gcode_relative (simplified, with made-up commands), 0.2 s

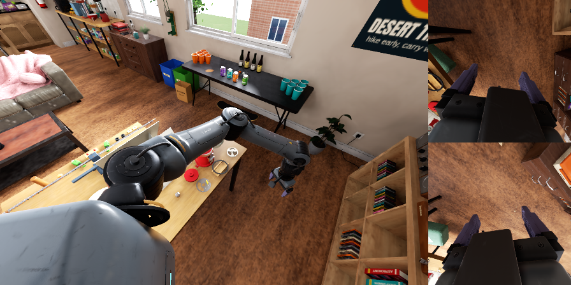R 602 -233 188, 0 0 -100, 0 -100 0, 94. L 563 336 179, 7 0 -100, 21 -98 1, 94. Base. Head 80 50. Camera 174 75 926, 11 63 -77, 98 -18 0

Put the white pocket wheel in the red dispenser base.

T2 G91 G1 X-2.5 Y44.6 Z-27.7 A1.5 B-3.3 C12.0 S94.0
